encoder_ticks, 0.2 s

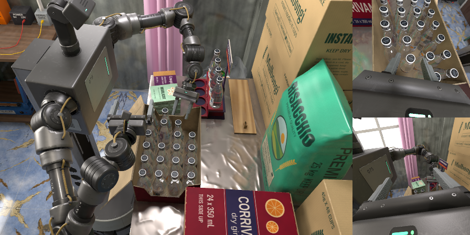R joints 44 55 -5 140 -43 37 -82, 328 -159 552, -11 99 -7, 99 12 11, 110. L joints 88 41 -104 114 -35 16 -117, 447 81 243, -14 -72 -68, -98 20 0, 54. Torso joints 802. Base. Camera 585 -768 1279, -11 62 -78, 98 20 1
2553,2678,1995,3640,1556,2466,1114,110,3049,2520,870,3340,1644,2230,721,54,802,0,0,2048

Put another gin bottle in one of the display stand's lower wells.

2553,2678,1994,3639,1555,2467,1113,110,3035,2505,864,3326,1648,2225,709,54,802,0,0,2048
